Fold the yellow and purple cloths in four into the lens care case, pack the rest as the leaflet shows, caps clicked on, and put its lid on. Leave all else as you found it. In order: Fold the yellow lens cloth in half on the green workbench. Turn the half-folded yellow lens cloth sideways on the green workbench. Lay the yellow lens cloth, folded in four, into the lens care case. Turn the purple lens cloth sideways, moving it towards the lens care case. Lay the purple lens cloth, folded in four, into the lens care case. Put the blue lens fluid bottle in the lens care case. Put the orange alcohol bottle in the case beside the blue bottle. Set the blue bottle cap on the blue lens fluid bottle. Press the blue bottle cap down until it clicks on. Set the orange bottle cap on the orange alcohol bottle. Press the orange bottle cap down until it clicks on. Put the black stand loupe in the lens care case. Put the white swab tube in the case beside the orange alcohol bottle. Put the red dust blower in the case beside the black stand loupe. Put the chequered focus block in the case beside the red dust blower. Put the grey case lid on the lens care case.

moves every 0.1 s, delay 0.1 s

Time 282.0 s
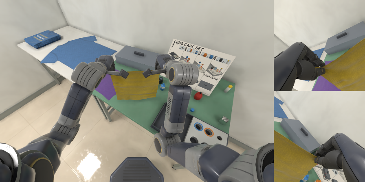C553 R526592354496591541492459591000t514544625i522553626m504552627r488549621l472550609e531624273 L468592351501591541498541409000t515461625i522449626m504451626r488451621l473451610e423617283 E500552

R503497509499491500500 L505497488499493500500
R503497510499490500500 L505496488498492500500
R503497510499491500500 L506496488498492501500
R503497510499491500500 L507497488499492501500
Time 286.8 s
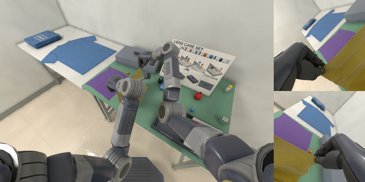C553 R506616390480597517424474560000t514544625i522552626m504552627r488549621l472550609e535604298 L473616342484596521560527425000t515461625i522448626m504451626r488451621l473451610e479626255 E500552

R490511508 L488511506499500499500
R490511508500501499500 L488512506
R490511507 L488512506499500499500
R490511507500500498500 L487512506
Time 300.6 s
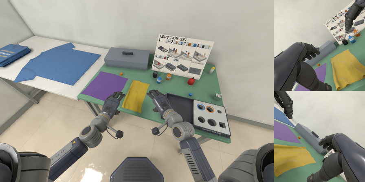C553 R521633332475576559469436570088t515495625i522599625m504598625r487599622l473597606e566628212 L476633328522576561474565428089t515505624i521402625m503401625r487401622l473404606e399616226 E500552

B497561443
B497558447
B497554451
B497548456
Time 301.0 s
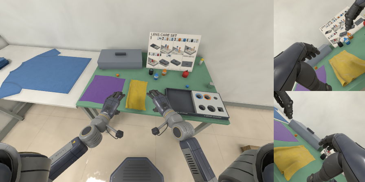C553 R521633332475576559469436570088t515495625i522599625m504598625r487599622l473597606e570628213 L476633328522576561474565428089t515505624i521402625m503401625r487401622l473404606e402616225 E500552

B497540463
B497531471
B498523479
B499513488
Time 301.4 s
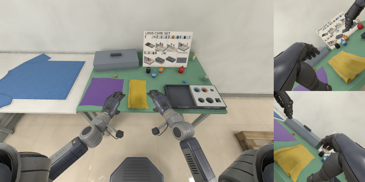C553 R522633332475577559469436570088t515495625i522599625m504598625r487599622l473597606e569628212 L476633328522576561474565428089t515505624i521402625m503401625r487401622l473404606e401616226 E500552

hold
hold
hold
hold
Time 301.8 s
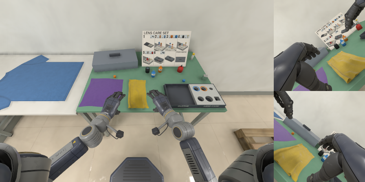C553 R521633331475577559469436570088t515495625i522599625m504598625r487599622l473597606e566628211 L476633328522576561474564428089t515505624i521402625m503401625r487401622l473404606e399616226 E500552

hold
hold
hold
hold
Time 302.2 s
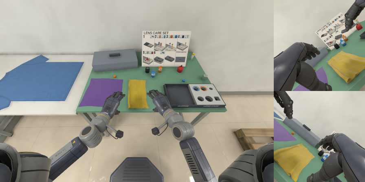C553 R521633332475577559469436570088t515495625i522599625m504598625r487599622l473597606e566628212 L476633328522576561474565428089t515505624i521402625m503401625r487401622l473404606e399616226 E500552

R500503497501500501500 L502503498501500500500
R498508495502500501500t500501500i499499500 L503508497502501499500m501501500
R496512493503499501500 L504512496503501499500
R495515492504499502500r500499500 L505515495504501499500t500499500i500501500m500501500
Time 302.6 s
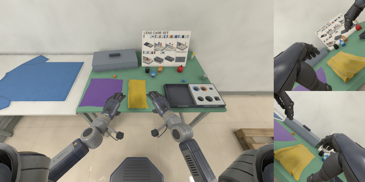C553 R520635330474575561470434569087t515496625i521598625m504598625r487599622l473597606e567627210 L476635328523575562474566430088t515505624i521402625m504402625r487401622l473404606e401617224 E500552

R495517492505500502500m500499500 L506517496505502498500l499498499
R496517493504500502500l500501500 L506517496505502498500m500501500r500501500e534509472
R496515495504499502500 L505516497503502499500e524506483
R497513497503499501500 L504514498502502499500e508502496
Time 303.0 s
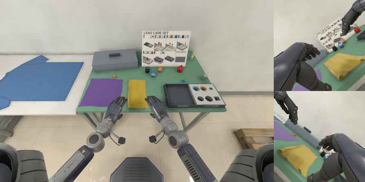C553 R518643328471570566471428563086t515496625i521598625m504598625r487598622l473598606e575624209 L479643326526570567474572435086t515504624i521403625m504403625r487402622l473405607e415621212 E500552

R497511498503500501500 L503513499502501499500e490499508
R497512498503500502500i500499500r500499500 L503513499503501498500t500499500i500501500e479497518
R496516498504499502500 L503515499505502498500e477496523
R495518499504499502500 L504517500505502498500e483498524
